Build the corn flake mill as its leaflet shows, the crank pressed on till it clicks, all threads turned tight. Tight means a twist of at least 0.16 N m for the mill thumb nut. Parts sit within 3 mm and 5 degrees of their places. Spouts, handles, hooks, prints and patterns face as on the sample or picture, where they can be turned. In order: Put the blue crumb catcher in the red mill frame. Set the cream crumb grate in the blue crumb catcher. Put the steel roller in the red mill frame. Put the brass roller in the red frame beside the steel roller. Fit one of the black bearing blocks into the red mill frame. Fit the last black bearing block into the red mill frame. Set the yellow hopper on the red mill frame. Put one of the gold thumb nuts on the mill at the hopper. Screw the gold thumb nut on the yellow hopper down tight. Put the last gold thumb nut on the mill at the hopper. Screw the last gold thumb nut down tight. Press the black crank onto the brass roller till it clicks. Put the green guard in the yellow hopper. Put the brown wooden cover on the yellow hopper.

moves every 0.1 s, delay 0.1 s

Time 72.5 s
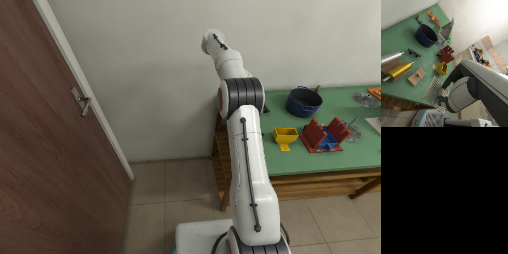C548 R560644424501597475598495482011t521543676i522589678m510563593r486560583l469558575e537574338 E495548

B499509500
hold
hold
hold
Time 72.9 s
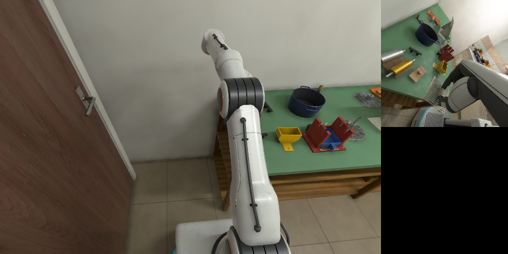C548 R560644424501597475598495482011t521543676i522589678m510563593r486560583l469558575e535574338 E495548

hold
R501498498
R504496497500498500500
R510492495500496500500
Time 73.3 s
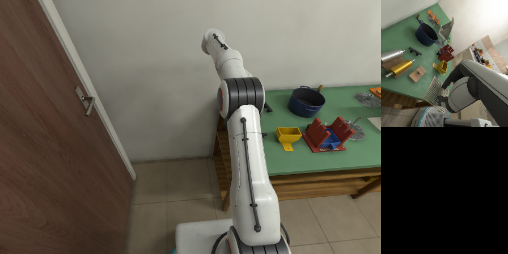C548 R561643423501597475598495483011t521543676i522589678m510563593r486560583l469558575e535574338 E495548

R519484491500492500500
R527478487501488500500t501506499i501494498
R534473483501485500500t501507499i501493498m500500499r499500498l501501499
R539472481500483500500t501508498i501492498m500501497r499501497l500501498
